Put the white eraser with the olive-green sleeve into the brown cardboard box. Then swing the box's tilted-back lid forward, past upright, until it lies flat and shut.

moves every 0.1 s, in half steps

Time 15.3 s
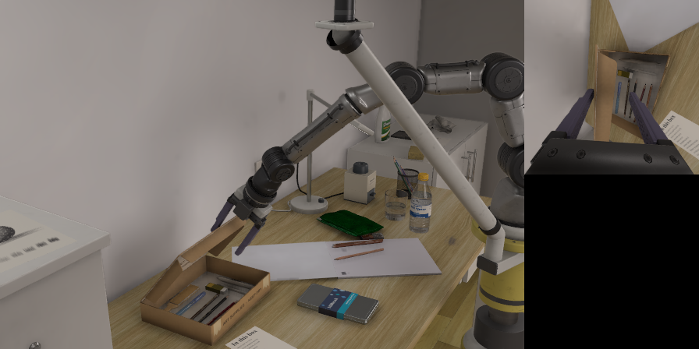C520 R476652552452584527573555458065e565555532

R536576481
R530570483
R523558486
R517542490
R513528493
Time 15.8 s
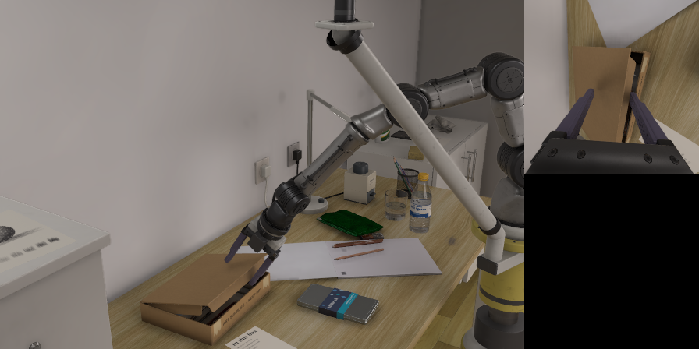C520 R483667548453584527573554459065e567566530

R511518495
R506508497
hold
hold
R500502500
R500504500
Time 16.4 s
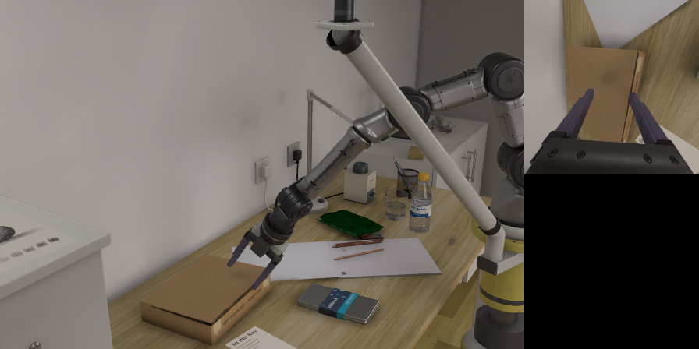C520 R484669547453584527573554459065e568568529

R500504500
R502504498
R502504498
R502504498
R502502498
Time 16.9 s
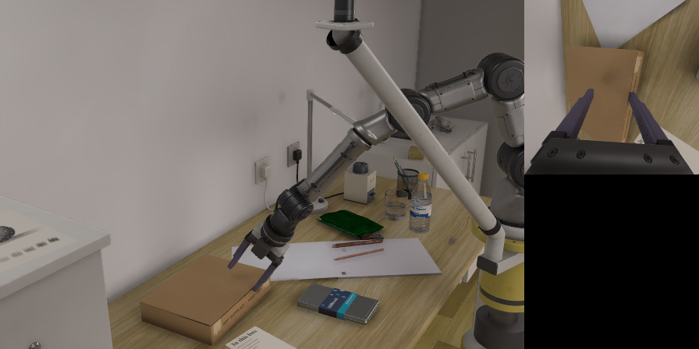C520 R485670547453584527573554459065e568568529

R504502498
R506500497
R511496495
R513484493
R511468495
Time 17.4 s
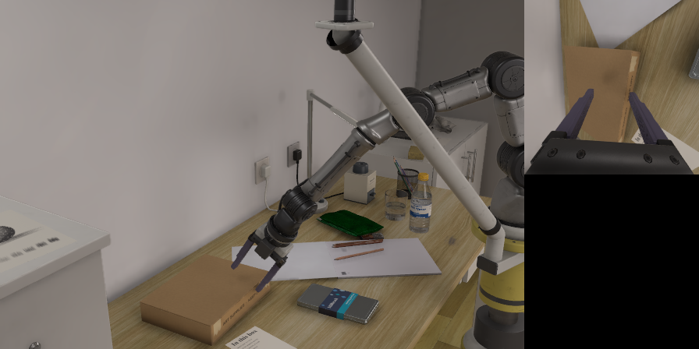C520 R487669546453584527573554459065e570567528

R509446495
R511434495
R509428495
R504432496e522454498
R502446498
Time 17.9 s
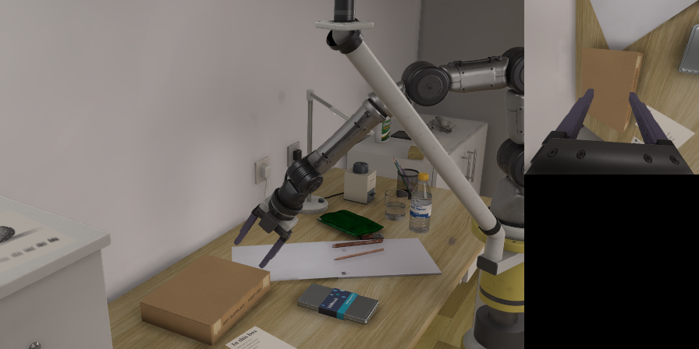C520 R489652545453584527573555459065e576554528

R502464500
R500482500
hold
R500500500
hold
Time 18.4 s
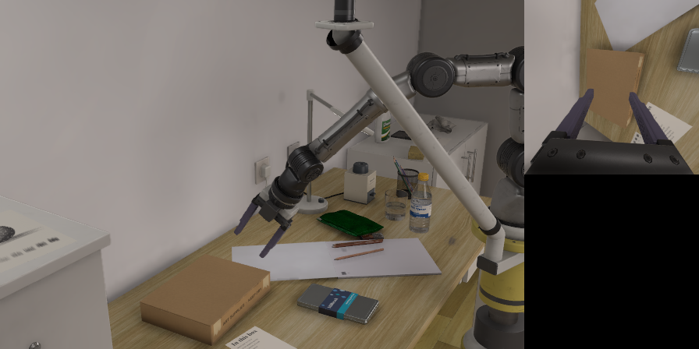C520 R489647544453584527573554459065e577550528

hold
hold
hold
hold
hold
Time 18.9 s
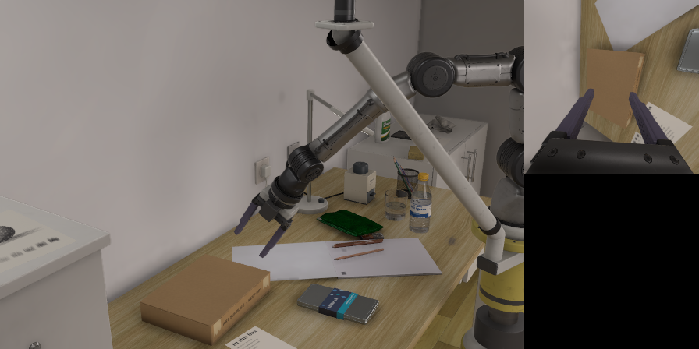C520 R489647544453584527573554459065e577550528

done
